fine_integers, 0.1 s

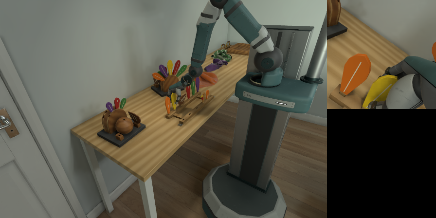R 187 -439 82, 17 -1 -99, 1 -100 1, 20, tips 15 29 124, 24 64 125, 7 65 125. Base. Camera 1000 197 653, -64 -57 -52, -63 77 -7
18680,-43862,8165,31180,162,2693,1999,1494,2932,12445,2402,6404,12526,687,6458,12527,0,0,0

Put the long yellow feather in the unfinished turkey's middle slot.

18677,-43854,8171,31184,150,2679,993,1494,3426,12444,2401,5914,12524,687,5967,12527,0,0,-4
